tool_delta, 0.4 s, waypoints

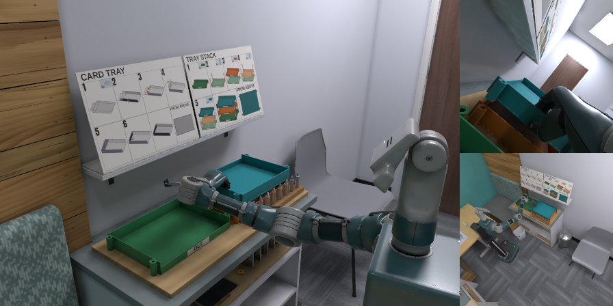R -46 656 1306, 27 80 54, 37 -60 71, 4, tips 15 33 124, 21 55 125, 4 49 123, -12 48 122, -28 51 109. Base. Camera 1566, 0 36 93, 100 0 0

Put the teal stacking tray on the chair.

R500528462496500499496t502523491i499486495m501499500r500500500l501499499 B500500500
